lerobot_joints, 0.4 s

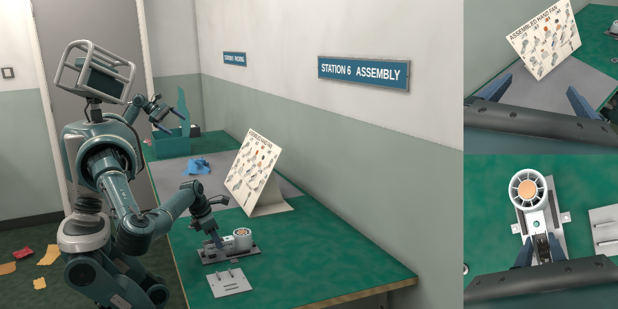R joints 22 70 -41 136 -131 79 57, 360 -270 48, 34 4 -94, 1 -100 -3, 30. L joints -17 58 65 123 101 -90 135, 350 421 315, 71 -40 -58, -68 -61 -41, 110. Torso joints 373. Base. Camera 122 -1462 694, 24 93 -28, 96 -27 -7
{"right_j1.pos": 21.7, "right_j2.pos": 70.3, "right_j3.pos": -40.7, "right_j4.pos": 136.0, "right_j5.pos": -130.6, "right_j6.pos": 78.7, "right_j7.pos": 57.0, "right_grip.pos": 27, "left_j1.pos": -17.3, "left_j2.pos": 57.6, "left_j3.pos": 65.0, "left_j4.pos": 122.9, "left_j5.pos": 100.7, "left_j6.pos": -89.6, "left_j7.pos": 135.0, "left_grip.pos": 100, "t1.pos": 372.8, "forward.pos": 0.0, "left.pos": 0.0, "turn_left.pos": 0.0}

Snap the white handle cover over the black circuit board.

{"right_j1.pos": 21.5, "right_j2.pos": 70.4, "right_j3.pos": -40.9, "right_j4.pos": 135.9, "right_j5.pos": -131.1, "right_j6.pos": 78.8, "right_j7.pos": 56.9, "right_grip.pos": 1, "left_j1.pos": -17.3, "left_j2.pos": 57.7, "left_j3.pos": 65.0, "left_j4.pos": 122.9, "left_j5.pos": 100.7, "left_j6.pos": -89.6, "left_j7.pos": 135.0, "left_grip.pos": 100, "t1.pos": 372.7, "forward.pos": 0.1, "left.pos": 0.1, "turn_left.pos": 0.0}
